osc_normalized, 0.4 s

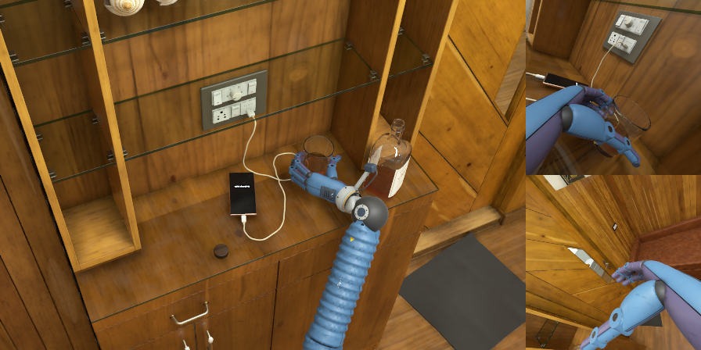R 574 -56 555, 51 81 -30, 76 -59 -27, 116, tips 15 -27 139, 23 111 142, 6 111 142, -11 111 137. L 734 617 51, 89 37 -25, 37 -93 -5, 84, tips 14 12 141, 23 -88 142, 5 -87 143, -11 -86 137. Camera -402 411 1331, 62 19 -76, 33 -94 3

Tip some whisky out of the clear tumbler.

[0.000, 0.000, 0.000, 0.000, 0.000, 0.000, -1.00, 0.000, 0.000, 0.000, 0.000, 0.000, 0.000, 0.000, 0.000, 0.000, 0.000, 0.000, 0.000, 0.000, 0.000, 0.000, 0.000, 0.000, 0.000, -0.13, 0.000, -0.108, 0.030, -0.006, 0.060, -0.012, 0.004, 0.021, -0.010, 0.000, 0.004, 0.000]
